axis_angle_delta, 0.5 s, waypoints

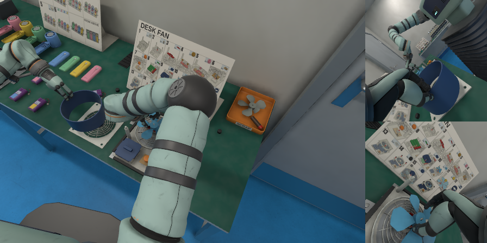R 527 -109 86, -2 -9 -100, 83 -56 4, 26, tips 13 12 105, 13 66 105, 5 37 62. L 541 227 112, -8 -27 -96, 27 92 -29, 0, tips 12 -33 104, 18 -41 105, 3 -43 105. Base. Camera 127 -276 738, 54 7 -84, 19 -98 4

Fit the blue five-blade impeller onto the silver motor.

right position: 0.0 0.0 0.0; rotation: -0.65 0.76 0.06 0.1; gripper: 5.5; thumb: 0.0 -1.7 0.0; index: 0.4 1.8 0.0; middle: -0.1 2.1 3.5
left position: 0.0 0.0 0.0; rotation: -0.59 0.81 0.04 0.1; thumb: 0.6 -3.7 -2.4; index: -0.4 3.2 -2.5; middle: 0.2 1.6 -1.1
base: 0.0 0.0 0.0
